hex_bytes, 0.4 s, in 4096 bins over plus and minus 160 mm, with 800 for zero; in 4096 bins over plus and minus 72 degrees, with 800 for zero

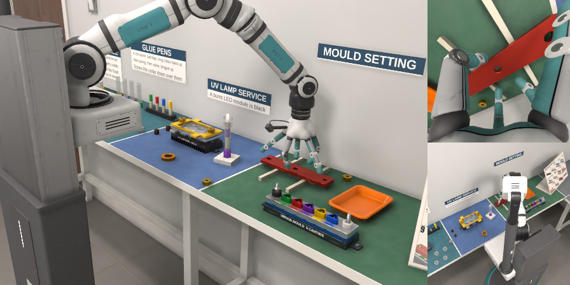R 274 581 1293, 0 100 0, 72 0 69, 72, tips 0 -44 147, 112 -37 129, 26 35 147, -26 35 146, -113 -37 129. Base. Camera 633, 0 37 93, 100 -1 0

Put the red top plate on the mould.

7FF80B9178008008008C7800800800800800800800800800800800800800800800800800800
